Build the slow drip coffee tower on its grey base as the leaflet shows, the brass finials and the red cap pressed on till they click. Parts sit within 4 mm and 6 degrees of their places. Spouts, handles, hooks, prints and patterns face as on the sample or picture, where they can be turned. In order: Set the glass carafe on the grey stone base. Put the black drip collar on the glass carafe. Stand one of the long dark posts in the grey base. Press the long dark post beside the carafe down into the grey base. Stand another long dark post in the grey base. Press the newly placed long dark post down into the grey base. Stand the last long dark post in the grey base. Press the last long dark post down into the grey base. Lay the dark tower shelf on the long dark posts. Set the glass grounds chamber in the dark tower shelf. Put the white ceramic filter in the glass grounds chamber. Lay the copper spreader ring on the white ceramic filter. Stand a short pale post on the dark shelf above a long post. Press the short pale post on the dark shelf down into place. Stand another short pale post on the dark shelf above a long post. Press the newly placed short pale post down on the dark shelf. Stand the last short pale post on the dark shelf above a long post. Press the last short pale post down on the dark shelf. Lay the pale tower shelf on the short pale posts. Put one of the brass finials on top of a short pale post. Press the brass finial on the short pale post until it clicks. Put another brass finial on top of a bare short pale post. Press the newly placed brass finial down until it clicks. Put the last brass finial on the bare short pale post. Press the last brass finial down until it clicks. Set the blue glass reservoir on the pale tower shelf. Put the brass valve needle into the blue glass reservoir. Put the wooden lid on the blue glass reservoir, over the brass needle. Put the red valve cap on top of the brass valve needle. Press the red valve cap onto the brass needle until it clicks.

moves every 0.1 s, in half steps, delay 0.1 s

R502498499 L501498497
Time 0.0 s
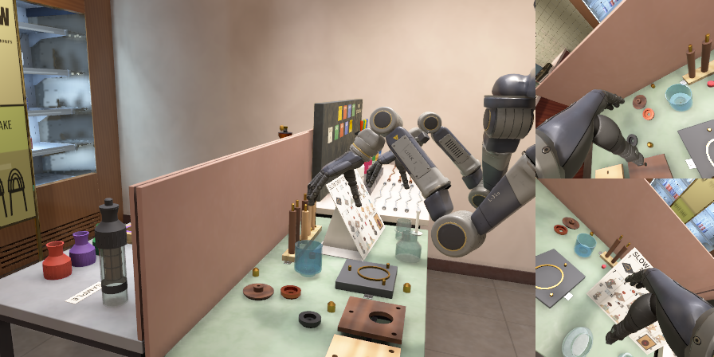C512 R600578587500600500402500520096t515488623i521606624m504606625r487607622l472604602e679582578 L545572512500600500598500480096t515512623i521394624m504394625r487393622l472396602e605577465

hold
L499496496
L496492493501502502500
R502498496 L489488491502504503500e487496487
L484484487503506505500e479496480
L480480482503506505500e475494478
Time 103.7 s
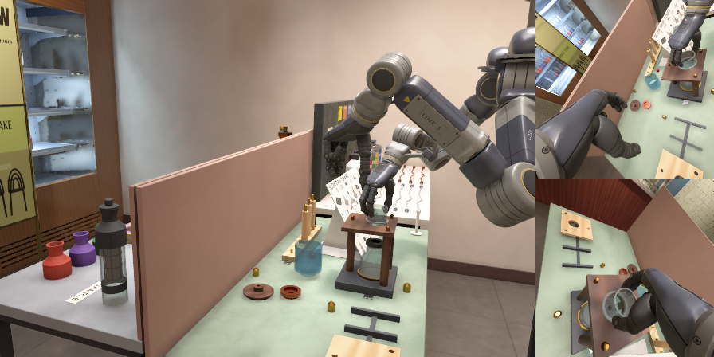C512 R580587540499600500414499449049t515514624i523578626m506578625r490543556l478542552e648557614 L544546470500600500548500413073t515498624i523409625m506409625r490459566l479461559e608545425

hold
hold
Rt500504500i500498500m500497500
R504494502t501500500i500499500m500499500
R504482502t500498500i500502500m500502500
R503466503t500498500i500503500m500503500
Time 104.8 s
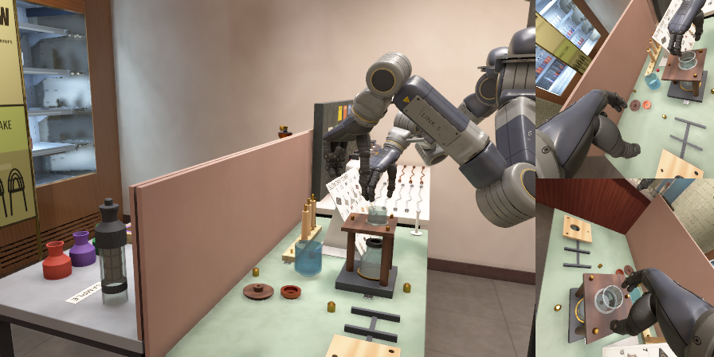C512 R586576553498600500418499443068t515505624i524588626m506589626r490541560l478540555e652553622 L544546470500600501548500413073t515498624i523409625m506409625r490459566l479461559e608545425

R544512599501484499500r500499505l501498503e599488546
R543514597501484499500r500499505l501499503e597480540
R542514599499484499500l501499503e597478532
R542514599499484499500e593476522
R543514600501484499500e583474515
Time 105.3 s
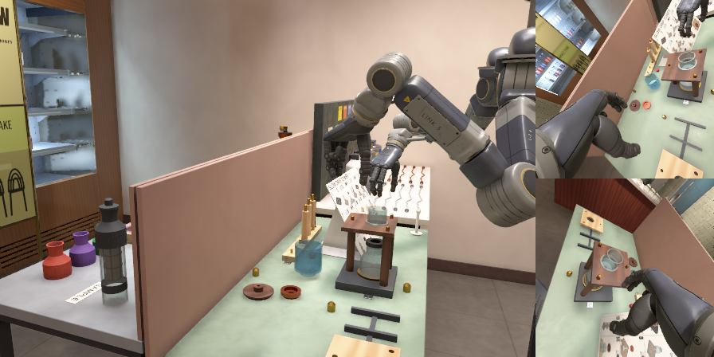C512 R596580577499600499426499432069t515505624i524588626m506589626r490540566l479539559e681548632 L544546470500600501549500413073t515498624i523409625m506409625r490459566l479461559e608545425

R543514600501486499500e572474509
R543514597501484499500e562476504
R543514597501484499500e551478501
R542514599500484500500e542480501
R543516597500484500500e534482501
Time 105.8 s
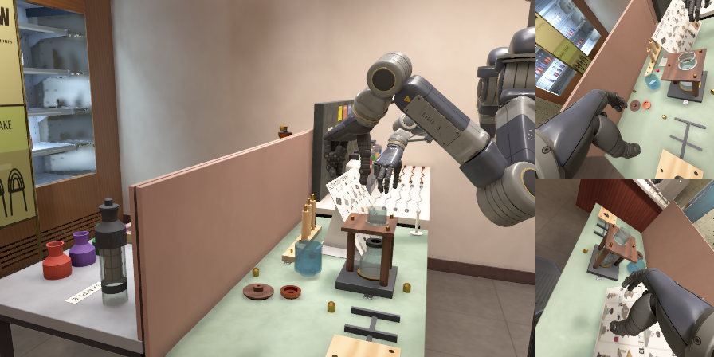C512 R608584605499600500437499422069t515505624i524588626m506589626r490540566l479539559e698542632 L544546470500600500548500413073t515498624i523409625m506409625r490459566l479461559e608545425

R545516596501484499500e527482502
R550520590501484499500e523484501
R557526586500484500500e521488499
R565534576500484500500e521492496
R571538568501482499500e520492495
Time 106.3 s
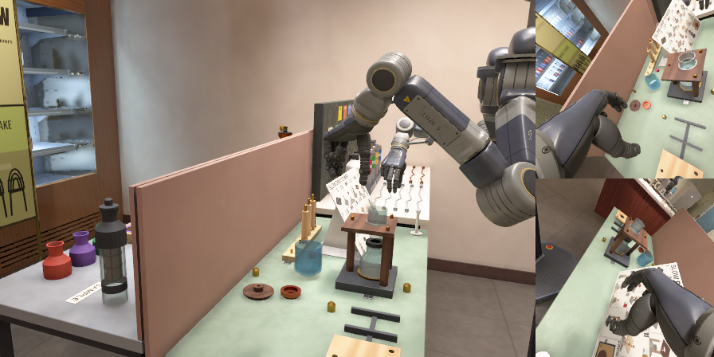C512 R623591630499600499449499414069t515505624i524588626m506589626r490540566l479539559e706538631 L544546470500600500549500413073t515498624i523409625m506409625r490459566l479461559e608545425

R576544560501482499500e521494491
R579548551501484499500e521498488
R580548546501486499500e520498489
R575546541501486499500e516498493
R563542534500488500500e509500495
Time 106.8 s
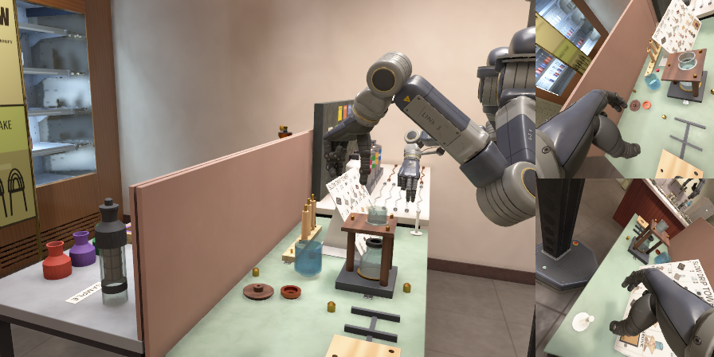C512 R644604644500600500463499407069t515505624i524588626m506589626r490540566l479539559e711538628 L544546470500600500549500413073t515498624i523409625m506409625r490459566l479461559e608545425

R546538522500490500500
R527530513
R513522505501498499500
R504512499
hold
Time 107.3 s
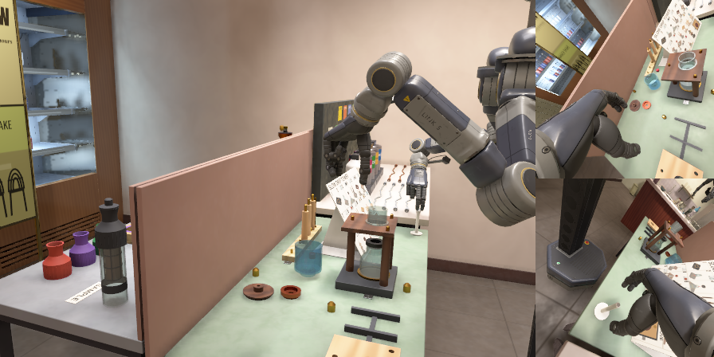C512 R651611648500600499467500406069t515505624i524588626m506589626r490540566l479539559e711539628 L544546470500600500548500413073t515498624i523409625m506409625r490459566l479461559e608545425

hold
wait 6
R499500499
hold
hold
R501498499
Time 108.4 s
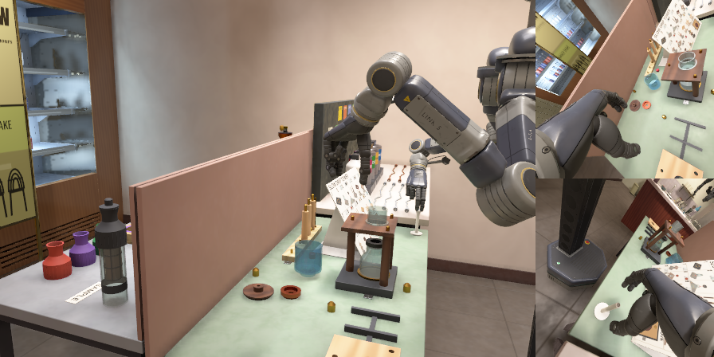C512 R650611647500600500467500406069t515505624i524588626m506589626r490540566l479539559e711539628 L544546470500600500548500413073t515498624i523409625m506409625r490459566l479461559e608545425

hold
R501500499t500504500i500497500m500496500
R501504499t500512500i500489500m500488500
R500508500t500512500i500489500
R500510500t500511500i500489500m500488500
R500510500t500510500i500488500m500487500
R500508500t500509500i500487500m500487500
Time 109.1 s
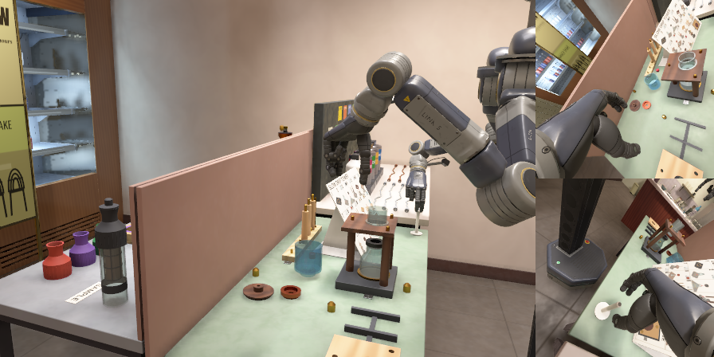C512 R650614648500600500467500406039t515519625i524574626m506573626r490540566l479539559e710540628 L544546470500600500548500413073t515498624i523409625m506409625r490459566l479461559e608545425

R500508500t500510500i500494500m500494500
R501510499t500502500
R501510499t501510497i499493498m500493497r500500499l500500499
R503510500t500503500i500497500m500497500r500500501l500500501
R503510500t501508498i500495499m500496498r500500499l501500500
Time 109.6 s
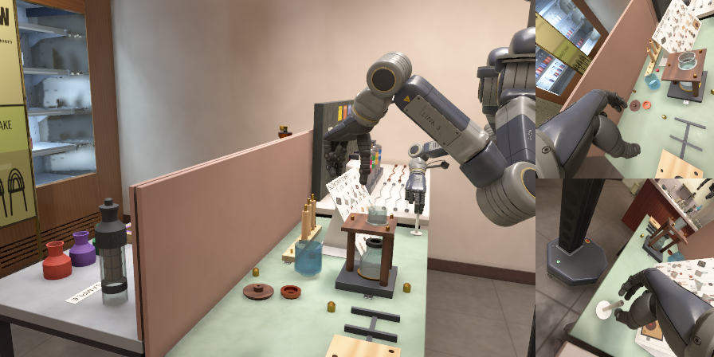C512 R650617648500600500467500406016t516531623i523562625m506562624r490540566l479539559e709541627 L544546470500600500548500413073t515498624i523409625m506409625r490459566l479461559e608545425

R501510499t501517495i499492498m500493497r500500497l500500498
R500508497t500501500i500499500m500499500r499500500l501500500
R501508499t499494502i501503501m500504502r500500501l500500501
R503508500t499490503i501506501
Ri501503500
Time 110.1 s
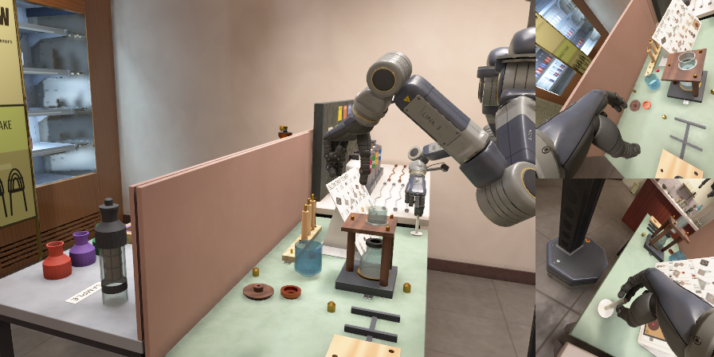C512 R650619648500600500467500406017t515531624i524563625m506563625r490540566l479539559e708542627 L544546470500600500548500413073t515498624i523409625m506409625r490459566l479461559e608545425

Rt500498500i500501500
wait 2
Rt500504500i500497500m500496500
Ri500496500m500495500
Rt500504500i500496500m500495500
Rt500504500i500495500m500495500
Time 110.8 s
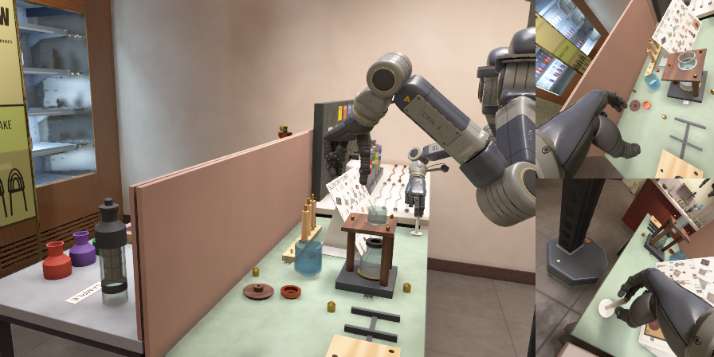C512 R650619648500600500467500406013t515533624i524561625m506560625r490540566l479539560e708542627 L544546470500600500548500413073t515498624i523409625m506409625r490459566l479461559e608545425

Ri500495500
R501500499t500503500
Ri500499499m500498499
Rt500506498i499498499m500496498r500500498l500500499
Rt501510496i499496498m500495497r500500497l501500497
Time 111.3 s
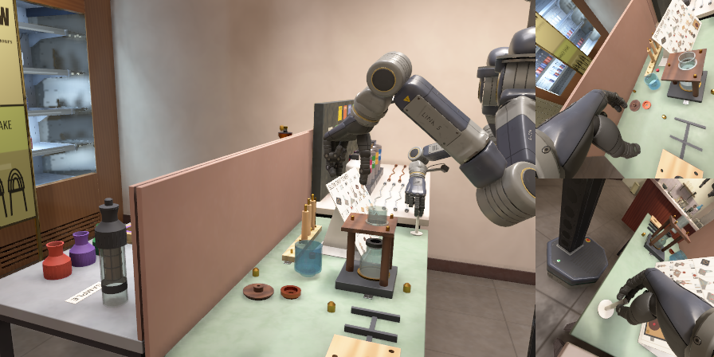C512 R650619648500600500467500406006t515536624i524556625m506557625r490540566l479539560e708542627 L544546470500600500548500413073t515498624i523409625m506409625r490459566l479461559e608545425

hold
R500496500t500509497i499495499m500494498r500500497
R501486499r500500497l500500497
R501472499t500506498i499497499m500496498e510486504
R499458499m499496498r500500497e514480506
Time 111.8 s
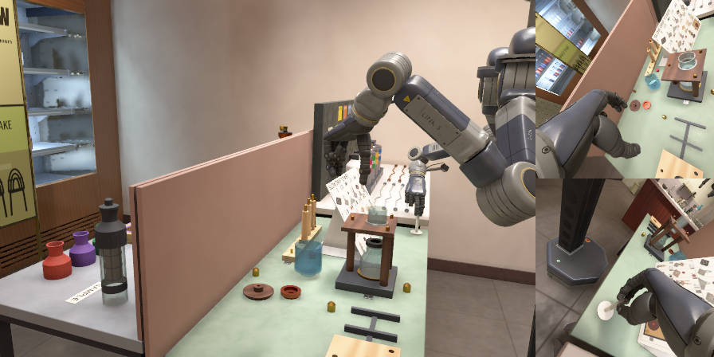C512 R650617648500600500467500406003t516537623i523555625m507556625r490540561l479539555e709541628 L544546470500600500548500413073t515498624i523409625m506409625r490459566l479461559e608545425

R492446494500502500500r500501497l500501498e515480505
R473434484500506500500t500507498l500501498e513484505
R454426472500510500500e506486506
R441424465500512500500r499501498l500501498e498488510
R433426462499514501500e488490514
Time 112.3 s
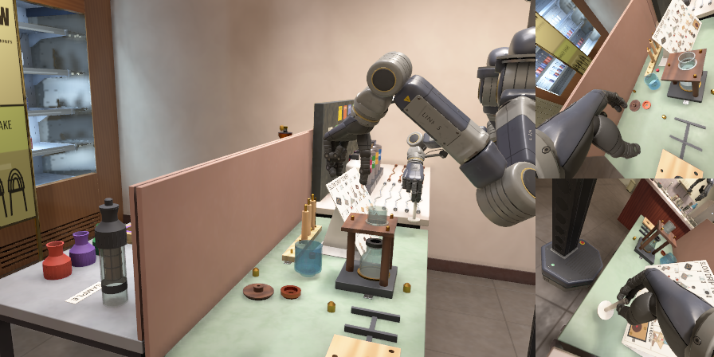C512 R640598642500600500461500408004t516537623i523555625m506556625r490541558l479540552e711536629 L544546470500600500548500413073t515498624i523409625m506409625r490459566l479461559e608545425

R430428459499514501500e483490517
R433428456500514500500t500509497i499496498m500495498r500502499l500501499e480488519
R435432449500516500500t500508498i499497499m500496499e478490518
R436438439499516501500t500507498e476492518
R441446429499516501500t500508498i500496499m500495498e476496515
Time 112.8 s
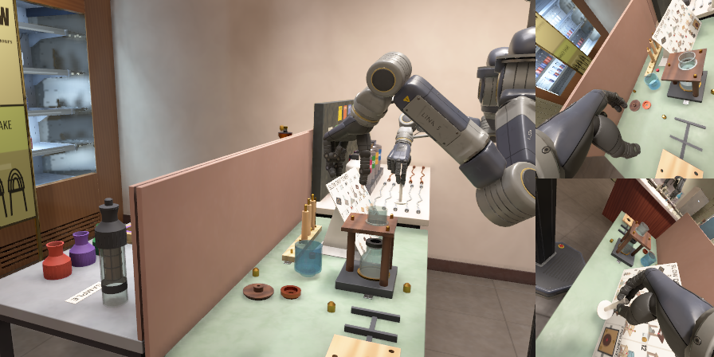C512 R623581631500600500449500414004t515537624i523556625m506556625r490543556l478542551e705533635 L544546470500600500548500413073t515498624i523409625m506409625r490459566l479461559e608545425

R447452421500516500500t500506498i500496499m500496498e471498513
R452460413500516500500i500497499e470500512
R455468407499516501500e467502512
R460474403499516501500t500508498i499497499m500496498e460502513
R461476402500516500500m500495498e449500516
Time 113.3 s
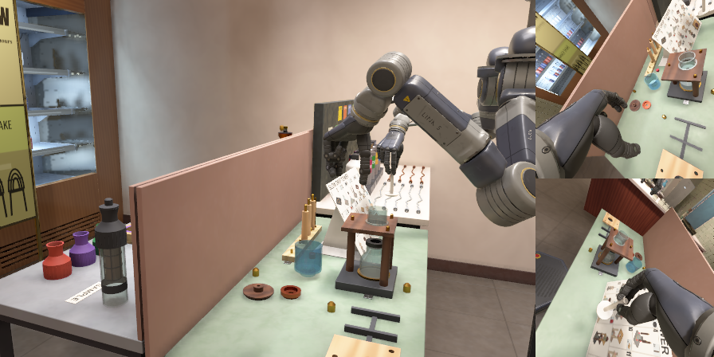C512 R607569604500600500436500423003t515537624i524555625m506556625r490543556l478542551e696533639 L544546470500600500549500413073t515498624i523409625m506409625r490459566l479461559e608545425

R463476403500514500500t500509497e436498517
R463474403499514501500t500510497i499495499m500494498e425496517
R461474402499516501500t500509497e411494514
R461474402500516500500
R464476402500516500500t500507498i499497499m499495498
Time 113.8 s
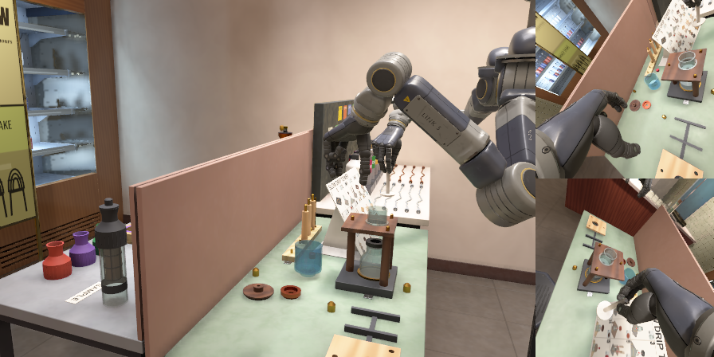C512 R596562577500600500426501433003t515537624i524555625m507556626r490543556l478542551e671531643 L544546470500600500549500413073t515498624i523409625m506409625r490459566l479461559e608545425

R464476402499516501500t500506499m499496498
R461474402499516501500t500505499i500498499l500500501
R463476403499514501500t499503499i500499499m500498498r500499502l501499502e375480459
R467478410499514501500m500498499r500499503e388476452
R471480420500512500500t500502499r500499503l501499503
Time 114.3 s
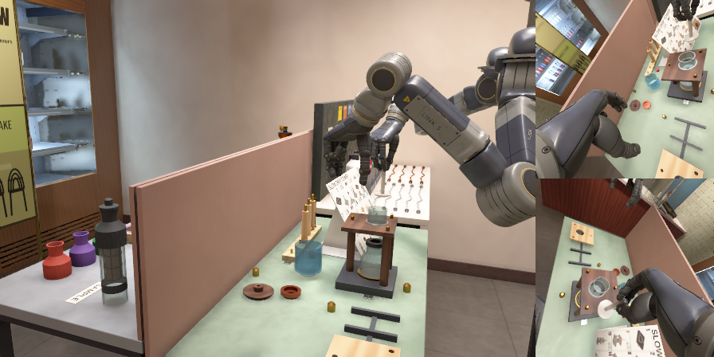C512 R586556552500600500418500443004t515536624i524555625m506556625r490542557l478541552e638527633 L544546470500600500549500413073t515498624i523409625m506409625r490459566l479461559e608545425

R479496437500510500500t500503499r500499502
R485512456499508501500t500506498m500496498
R495520477t500508498i499497499r500500499l500500499
R502518493m500496498r500501498l500501498
R503510500t500509497i499496499m500495498
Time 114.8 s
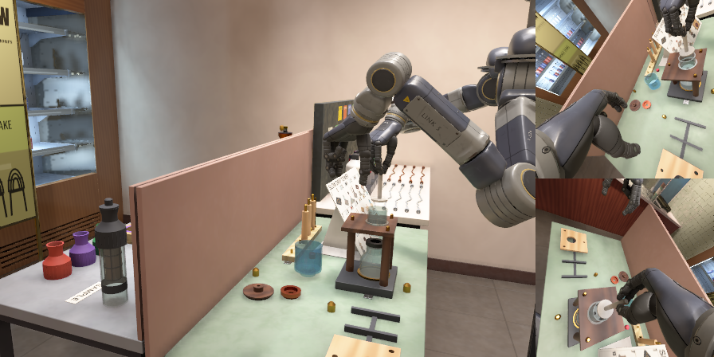C512 R581558539500600500414500449004t515537624i523555625m506556625r490542559l478541553e627527625 L544546470500600500549500413073t515498624i523409625m506409625r490459566l479461559e608545425

Rr500501498l500501498
R501500501t500508498
Rt500506498i499497499r500501498
Rm500496498
Rt500505498i500498499
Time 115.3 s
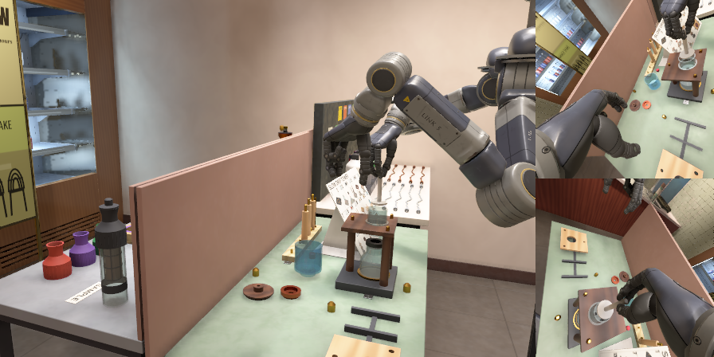C512 R580559539500600500414500449004t515537624i523555625m506555625r490543556l478542551e628528625 L544546470500600500548500413073t515498624i523409625m506409625r490459566l479461559e608545425

Rr500499501l501499501
hold
Rt501508498
Rt501510497i499497499m499495498r499501500
Rr499501499l500501499
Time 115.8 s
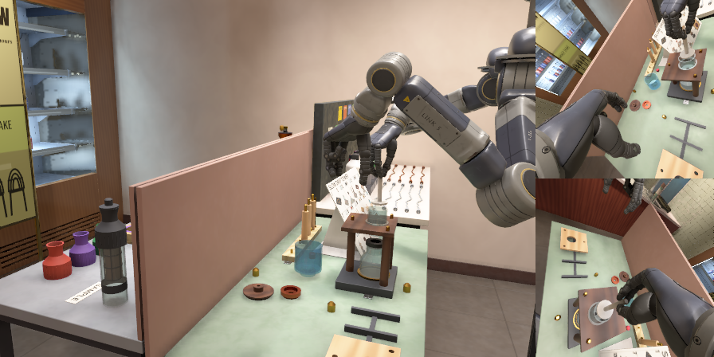C512 R580559539500600500414500449003t515537624i524555625m507555625r490542557l479541552e628528625 L544546470500600500548500413073t515498624i523409625m506409625r490459566l479461559e608545425

Ri499496499
R503498503
R504498504
hold
R504500502t500504499i499498499m500497499
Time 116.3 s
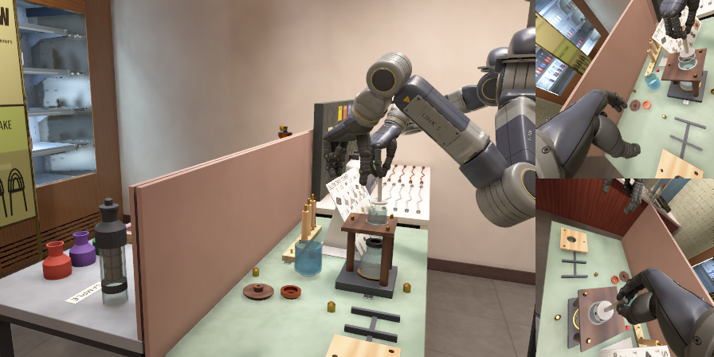C512 R580558539500600500414500449003t515537624i524555625m506555625r490543556l478542551e628528625 L544546470500600500548500413073t515498624i523409625m506409625r490459566l479461559e608545425

Rl500500501
Rr500500501
R504502502499500501500r500499502l501499501
R504506504498500504500l501499501
R503510506497500506500t500504499l501499501
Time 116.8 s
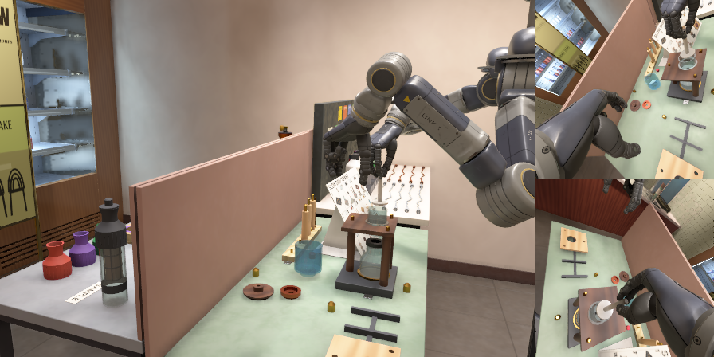C512 R581559540499600499414499449004t515536624i523555625m506555626r490542558l478541552e629529626 L544546470500600500548500413073t515498624i523409625m506409625r490459566l479461559e608545425

R503514506496500507500r500500501
R504516504
R504514502499500501500i500499500m500498499l500500501
R503514500e506504503
R503518500e507504502
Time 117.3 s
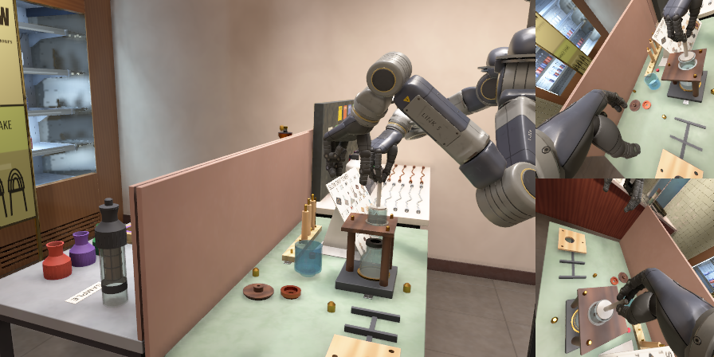C512 R581564540496600497414495449004t515536624i524555625m506556626r490542559l478541554e633532627 L544546470500600500548500413073t515498624i523409625m506409625r490459566l479461559e608545425

R503528500e511512503
R503536500
R504542502t499503499r500500501
R501544501
R501540501
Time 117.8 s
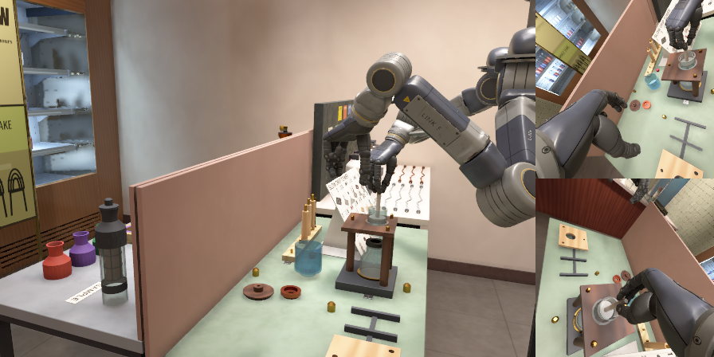C512 R581573540496600497414495449004t515536624i524555625m506556626r490542559l478541554e637537626 L544546470500600500549500413073t515498624i523409625m506409625r490459566l479461559e608545425

R503532500
R504524502
R503518503
R503512500
Rt500504499
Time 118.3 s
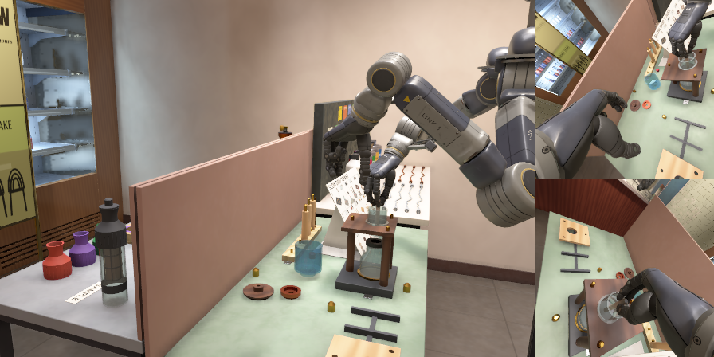C512 R581581540496600497414495449004t515536624i524555625m506556626r490542560l478541554e640541626 L544546470500600500548500413073t515498624i523409625m506409625r490459566l479461559e608545425

Rt500505499i500498499m500497499r500500499
Rt501506499
Ri499498499r500500498l501500499
Rt500505498
Rt500504499
Rt500502499i500499499m500499499 L501504504t500504500i500496500m500496500
R501498501t500500501i501500500m500499500r500500501l500500501 L497516511
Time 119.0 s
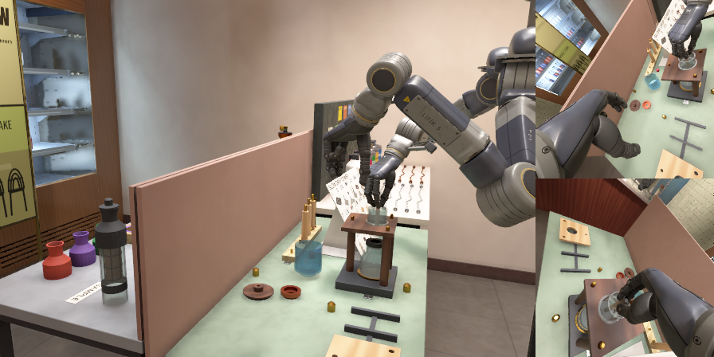C512 R581581540495600497414495449004t515536624i523555625m506556626r490542558l479541553e639541626 L544547470500600500549500413075t515498624i523408626m506408625r490459566l479461559e608546425

R503490503t500499500i501502500m500502500e494490503 L491534522
R504476502t500497500i500503500m500503500e489484505 L485554534500498500500
R503458503t500496500i500504500m500504500e486480505 L481568541
R504444507t500492500i500508500m500509500r500499502l500500501e486474508 L478578546499496501500
R511440529500502500500t500493500i500509501m500509500r500498503l501498503e504470521 L475582549
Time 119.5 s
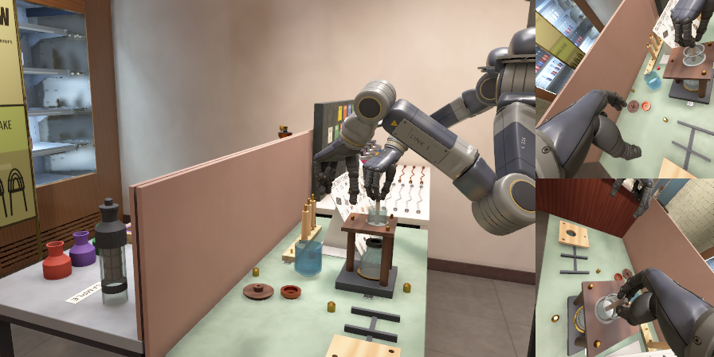C512 R581571541496600497414495449017t515530625i524562625m506563626r490541560l478541554e637536627 L538566481501600500550500414081t515502624i523405625m506405625r490459566l479461559e609553432

R520448561500504500500r500499505l500499504e537472542 L476584550501498501500
R526460585501506499500r500499504l501499504e565476554 L476584550501496501500
R530470595501506499500r500500502l500500502e581476553 L478582552499496501500
R530474598500506497500r500500502l500500502 L476582550
R530474598500508497500l500500501 L475584549501496501500
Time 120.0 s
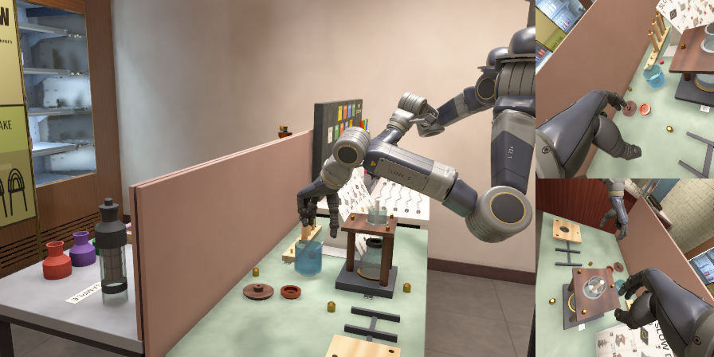C512 R587562563496600498412496453025t515527625i524567626m506568626r490540565l478539559e655530640 L531587493501600500552499415081t515502624i523405625m506405625r490459566l479461559e609560441

R527474598501508499500 L473584547501496501500
R529476597501506499500e594476521 L473584547
R529476597501506499500 L473584547500496503500
R529476597503506497500 L475584549
R530474598502506496500 L475580549501496501500e468494530
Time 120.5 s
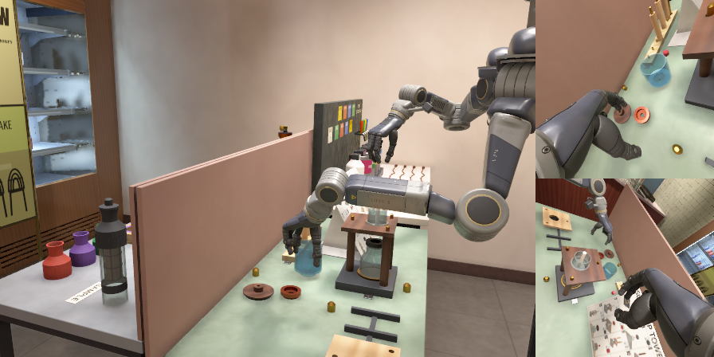C512 R595555591497600499409497459026t515527625i524567626m506568626r490540566l478539559e682525645 L524612507500600500555500416081t515502624i523405625m506405625r490459566l479461559e605562451

R529474597500506497500 L474578545e463490530
R528476595501506499500 L477570536501496501500
R526476591501506499500 L482558528
R525478581501506499500e534488492 L488542517
R521482566501506499500e527484496 L496528507
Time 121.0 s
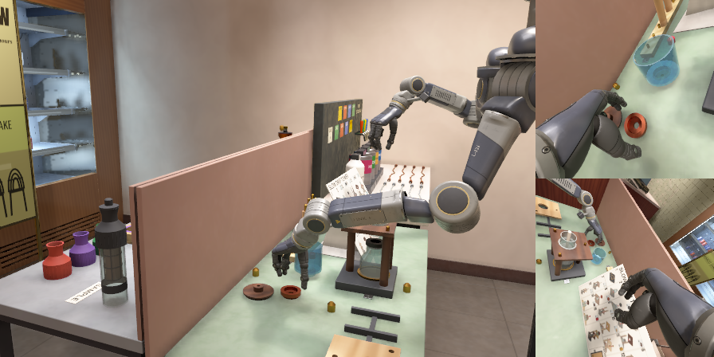C512 R603548619499600500406499465026t515527625i524567626m506568626r490540566l478539559e699522642 L518631517501600500556500417081t515502624i523405625m506405625r490459566l479461559e597560459

R516486548501504499500 L500516503
R511490531
R507494516 L501500499
R503498506
hold
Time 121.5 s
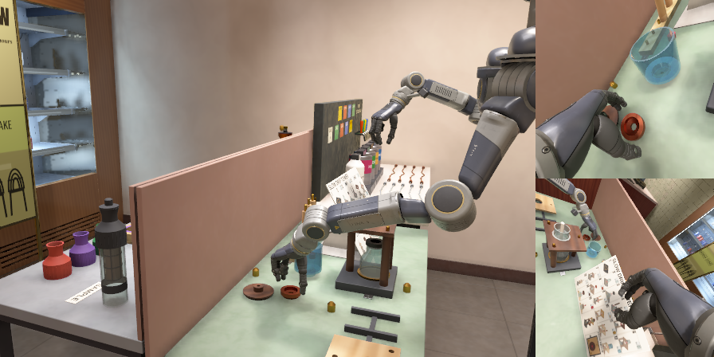C512 R605546625499600500406499467026t515527625i524567626m506568626r490540566l478539559e701521642 L518632517500600501557500418081t515502624i523405625m506405625r490459566l479461559e597560460

hold
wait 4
R502500496
hold
R502498496
hold
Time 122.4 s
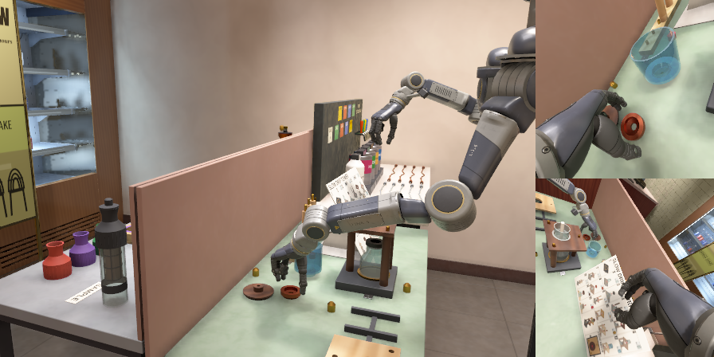C512 R605546625500600500406500467026t515527625i524567626m506568626r490540566l478539559e701521642 L518632517500600501557500418081t515502624i523405625m506405625r490459566l479461559e597560460

hold
L501512499t500496500i500504500m500504500
L500522500t500495500m500505500
L499524499t500495500i500504500m500505500
L500518497t500495500i500504500m500505500
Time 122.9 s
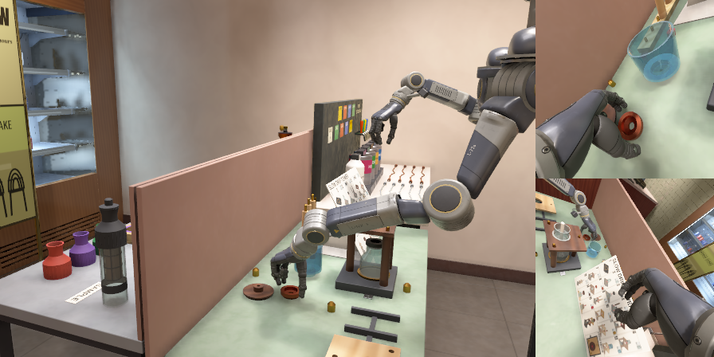C512 R605546625500600500406500467026t515527625i524567626m506568626r490540566l478539559e701520642 L518636517500600500557500418072t515497624i523409625m506410625r490459566l479461559e596560462

L501510499t500496500i500505500m500504500
L503502500499500501500t500490500m500505500r500500499
Lt500498500m500501500r500501500
Lt500491500i500504500m500505500r500500499l500500499
Lt500497500r500500501l501500500
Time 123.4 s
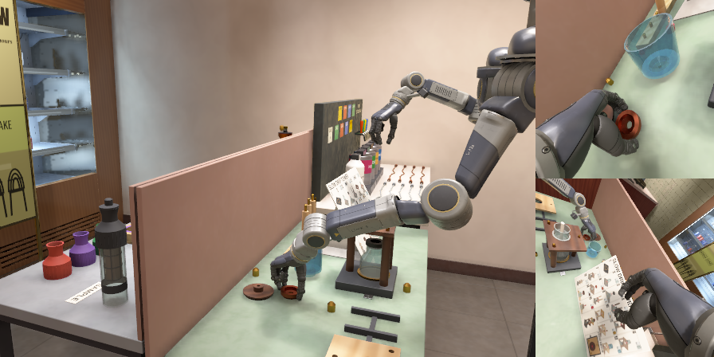C512 R605546625500600500406500467026t515527625i524567626m506568626r490540566l478539559e701520642 L518638517500600500557500418060t515490624i523414625m506415625r490460566l479461559e596560462

Lt500496500i500505500m500505500
Lt500502500i500505500m500504500l500500501
Lt500497500i500501500m500502500
Lt500488499i500504500m500505499r500500498l500499498
Lt501478496i500507499m500507498r500500497l501500497
L501496499t501478496i499509499m500509498l501500497
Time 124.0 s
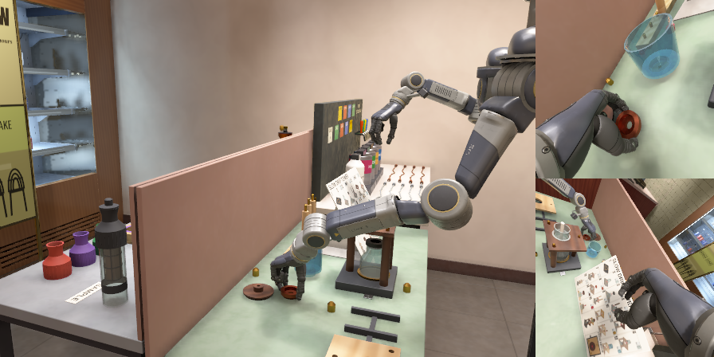C512 R605546625500600500406500467026t515527625i524567626m506568626r490540566l478539559e701521642 L518638517500600500557500418051t515485624i524419626m506419625r490460565l479461559e596560462

L501486499i499511499m500511498r500500497l501500497
L501472499t501484498i499511499m500511498r500500497
L503458500t501487498i499508499m500509498l500500498
L506446500t501488499i499507500m500507499r500500497l500500498
L514430503t501490499i499505500m500506499l500500498
